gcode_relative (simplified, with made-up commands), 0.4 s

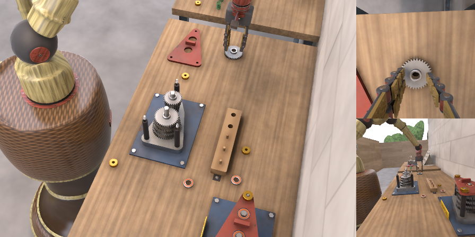R 678 271 886, -1 -1 -100, 94 -34 0, 44. Camera 386 -898 2018, 4 59 -80, 100 -6 0

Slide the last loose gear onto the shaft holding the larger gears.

G91 G1 X0.0 Y0.2 Z-9.4
